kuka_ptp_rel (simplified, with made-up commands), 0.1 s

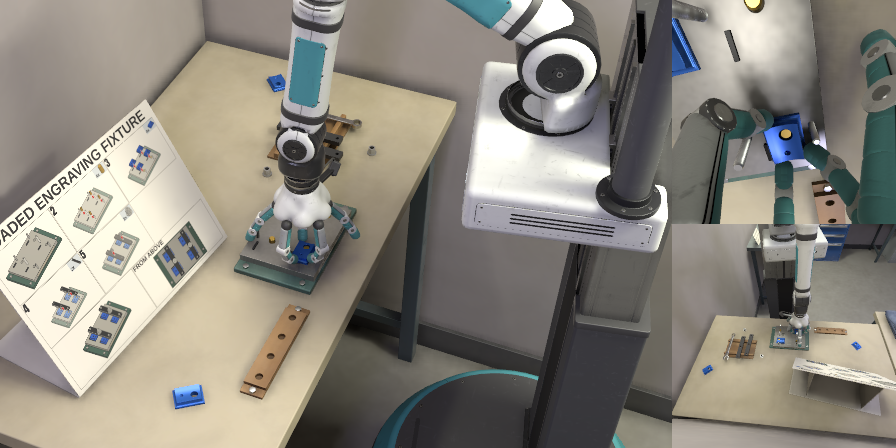R joints -5 49 124 10 7 -107, 440 42 44, 0 2 -100, -22 98 2, 40, tips 0 -29 146, 94 -31 143, 15 22 146, -17 23 147, -93 -30 143. Torso joints 874. Base. Camera 157 1304 1364, 13 -70 -70, -98 -18 1

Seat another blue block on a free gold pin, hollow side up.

GRIP(42.9)
SET_thumb({thumb_x 0.0, thumb_y -1.3, thumb_z 0.2})
SET_middle({middle_x 1.5, middle_y 1.1, middle_z 0.1})
